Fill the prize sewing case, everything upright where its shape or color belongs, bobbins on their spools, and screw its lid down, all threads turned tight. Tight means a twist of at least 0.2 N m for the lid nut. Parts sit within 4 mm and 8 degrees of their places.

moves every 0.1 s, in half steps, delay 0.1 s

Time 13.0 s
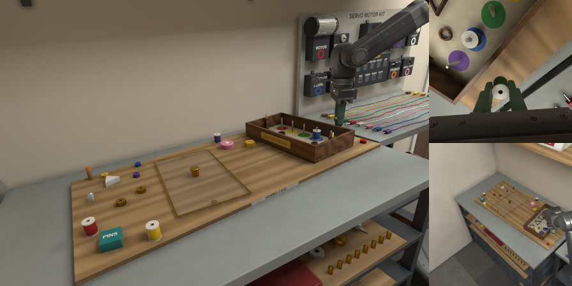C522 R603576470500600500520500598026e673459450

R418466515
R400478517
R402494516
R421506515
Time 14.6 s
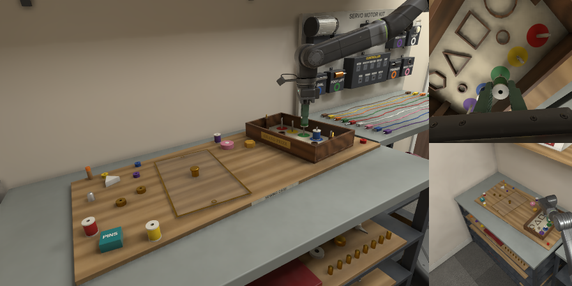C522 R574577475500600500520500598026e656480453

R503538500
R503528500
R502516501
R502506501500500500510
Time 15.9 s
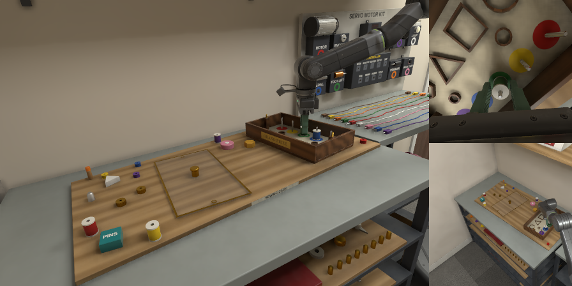C522 R574585475501600500520500598033e654484453

R503444507502504501500
R503442520500508500503
R504454542500516500500
R504470567500524500507
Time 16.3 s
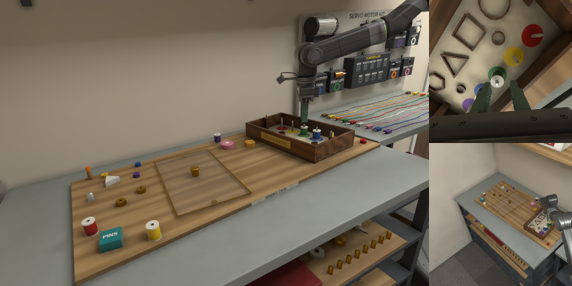C522 R575573478500600500525500597034e657479453

R504486591500534500500
R504496611500542500500
R505502621500546500500
R506504622500546500500
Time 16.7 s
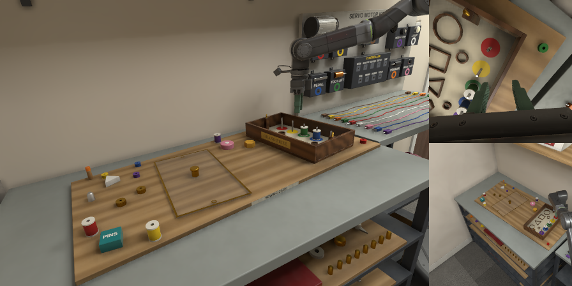C522 R575571499500600500550500587040e657482463

R505508614500544500500
R504512598502538501500
R504518564502524501500
R504520530500512500500
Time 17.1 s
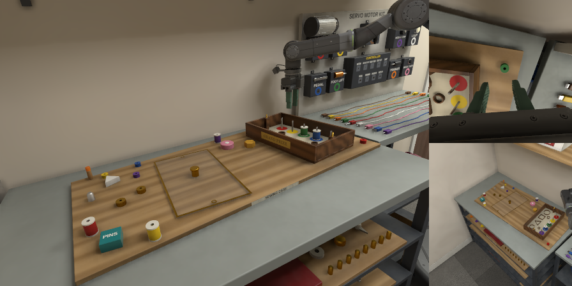C522 R576573522500600500574500568040e655491477

R503512510
R502504501
hold
hold
hold
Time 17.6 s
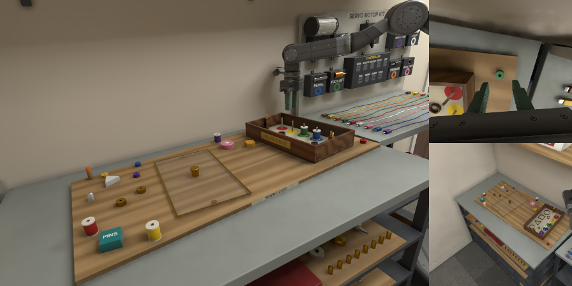C522 R576576525501600500576500565040e654495479

hold
R502498497
hold
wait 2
R501510498502500501493
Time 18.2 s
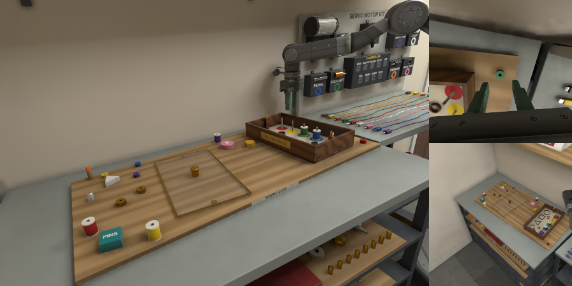C522 R576576524501600500576500565040e654495479

R501526498
R501546498
R501556498
R501550498
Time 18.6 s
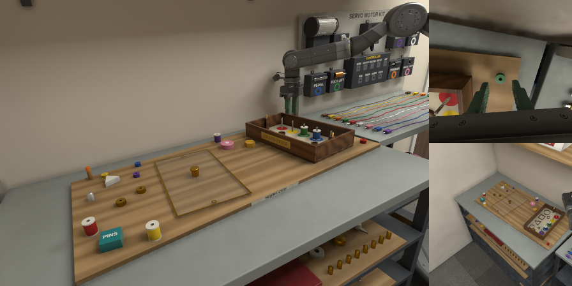C522 R576583524500600501576499565032e653497479

R501534498
R503518500
R503508500
hold
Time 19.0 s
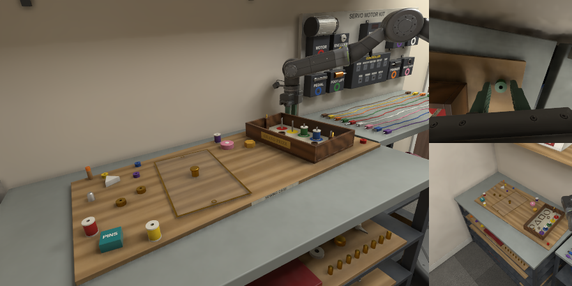C522 R576590524500600501576499565033e652500480

R501498498499500502481
hold
R502498501500500500500
hold
